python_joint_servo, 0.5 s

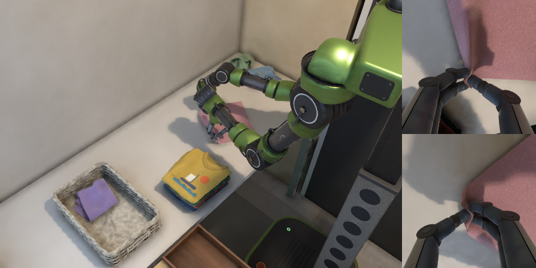R joints -13 25 67 8 -47 168, 690 -70 863, 9 3 -100, -93 -36 -9, 0, tips 0 -6 141, 12 8 144, -12 8 145. L joints -16 19 79 33 -110 74, 528 42 862, 6 7 -100, -65 -76 -9, 0, tips 0 6 142, 12 -8 144, -12 -6 144. Torso joints 687. Base. Camera -140 978 2050, 44 -54 -72, -77 -64 1
right.servo_j([-0.222, 0.438, 1.165, 0.144, -0.820, 2.938])
right.gripper.move(0.000)
right.move_thumb(0.000, -0.006, 0.141)
right.move_index(0.012, 0.008, 0.144)
right.move_middle(-0.012, 0.008, 0.145)
left.servo_j([-0.287, 0.324, 1.374, 0.583, -1.912, 1.290])
left.gripper.move(0.000)
left.move_thumb(0.000, 0.006, 0.142)
left.move_index(0.012, -0.008, 0.144)
left.move_middle(-0.012, -0.006, 0.144)
torso.move(0.687)
base.move(0.000, 0.000, 0.000)

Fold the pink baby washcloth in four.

right.servo_j([-0.235, 0.509, 0.998, 0.152, -0.750, 2.936])
right.move_thumb(0.000, 0.015, 0.128)
right.move_index(0.012, -0.010, 0.135)
right.move_middle(-0.012, -0.012, 0.134)
left.servo_j([-0.224, 0.375, 1.226, 0.633, -1.900, 1.203])
left.move_thumb(0.000, -0.016, 0.128)
left.move_index(0.012, 0.011, 0.134)
left.move_middle(-0.012, 0.011, 0.135)
